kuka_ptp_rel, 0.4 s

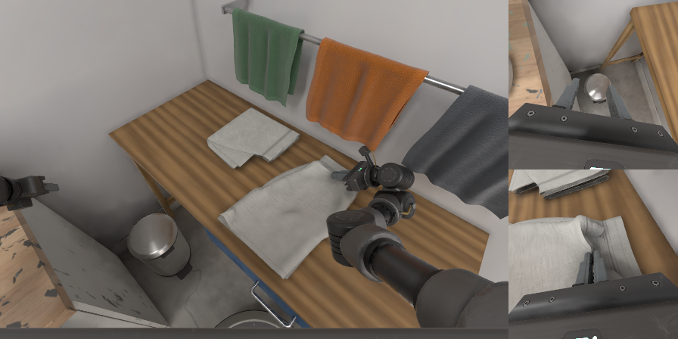R joints 40 -12 78 70 -67 -88 -43, 623 -294 846, 53 52 -67, 69 -72 -1, 5. L joints 5 49 23 100 -82 -49 95, 484 606 959, 54 21 -82, 36 -93 0, 50. Torso joints 830. Base. Head 0 52. Camera 125 0 1519, 61 0 -79, 0 -100 0

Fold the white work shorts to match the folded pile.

R: PTP_REL {A1 -1.14, A2 0.86, A3 -3.78, A4 -0.36, A5 3.39, A6 2.89, A7 0.53}
R: GRIP(43.8)
L: PTP_REL {A1 -0.05, A2 0.01, A3 0.05, A4 0.07, A5 -0.03, A6 0.02, A7 0.05}
